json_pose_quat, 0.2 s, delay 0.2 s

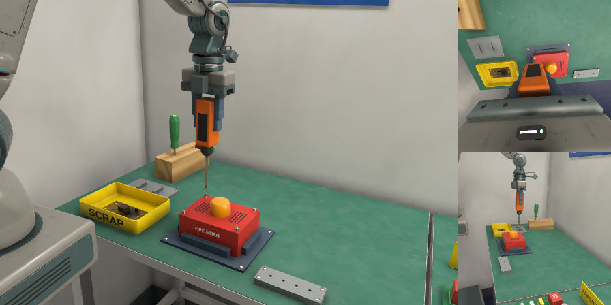R 455 -212 252, 1 0 -100, -12 -99 0, 42. Base. Camera -272 -551 486, 87 34 -35, 38 -93 4
{"arm": {"position": [0.455, -0.212, 0.252], "rotation": [0.000, -0.998, 0.062, -0.003], "gripper": 0.042}, "base": [0.000, 0.000, 0.000]}

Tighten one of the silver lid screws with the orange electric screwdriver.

{"arm": {"position": [0.455, -0.212, 0.248], "rotation": [-0.001, -0.998, 0.062, -0.001], "gripper": 0.031}}
